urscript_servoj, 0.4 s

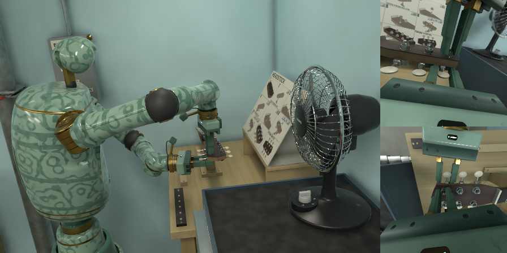R joints 124 40 -115 97 -101 96 -156, 515 -218 218, -1 0 -100, 3 100 0, 12. L joints 55 -12 -85 81 -21 -79 -73, 515 -215 172, 93 -37 1, -37 -93 0, 24. Torso joints 294. Base. Camera 123 -1350 735, 26 91 -33, 95 -30 -9
servoj([2.1616, 0.6966, -2.0093, 1.6863, -1.7584, 1.6746, -2.7279]) # right
rq_move(226) # right
servoj([0.9574, -0.2032, -1.4903, 1.4080, -0.3752, -1.3767, -1.2696]) # left
rq_move(199) # left
set_torso([0.294])
set_base([0.000, 0.000, 0.0000])

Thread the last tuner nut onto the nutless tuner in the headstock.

servoj([2.1340, 0.7022, -1.9750, 1.6861, -1.7959, 1.7013, -2.0715]) # right
rq_move(255) # right
servoj([0.9575, -0.2030, -1.4901, 1.4107, -0.3769, -1.3780, -1.2704]) # left
rq_move(255) # left
